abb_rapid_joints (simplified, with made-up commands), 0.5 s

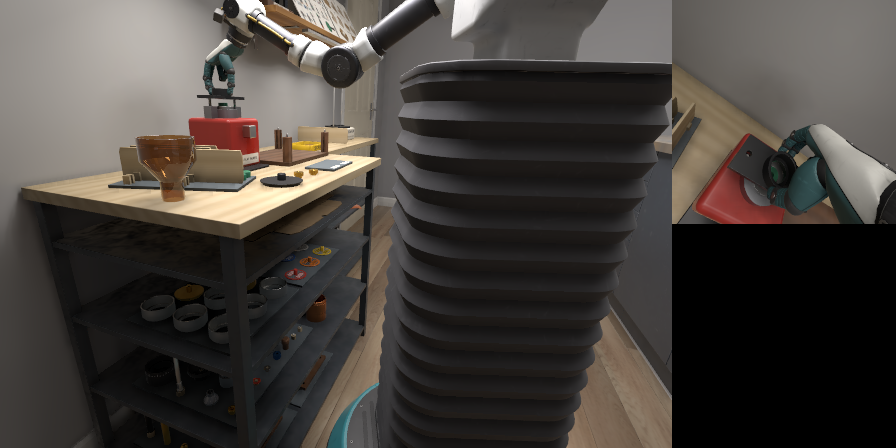R joints 49 22 71 8 -84 11, 622 -444 1067, 0 -1 -100, 93 -37 0, 46, tips 15 16 124, 24 77 125, 6 77 125, -10 42 56, -22 42 51. Torso joints 417. Base. Camera 256 624 1025, 2 -95 -32, -100 -3 2
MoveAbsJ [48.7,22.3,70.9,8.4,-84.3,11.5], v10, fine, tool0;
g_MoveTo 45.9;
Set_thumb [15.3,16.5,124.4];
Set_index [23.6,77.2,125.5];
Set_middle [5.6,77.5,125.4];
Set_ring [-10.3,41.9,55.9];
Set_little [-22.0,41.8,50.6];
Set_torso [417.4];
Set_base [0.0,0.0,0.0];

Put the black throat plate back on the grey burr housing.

MoveAbsJ [48.2,22.2,71.1,8.5,-84.1,11.5], v10, fine, tool0;
g_MoveTo 30.9;
Set_thumb [18.0,52.5,113.6];
Set_index [21.8,58.4,121.6];
Set_middle [5.4,58.7,119.5];
Set_ring [-10.5,42.1,55.8];
Set_little [-21.3,41.0,50.9];
Set_base [-0.1,-0.2,0.0];
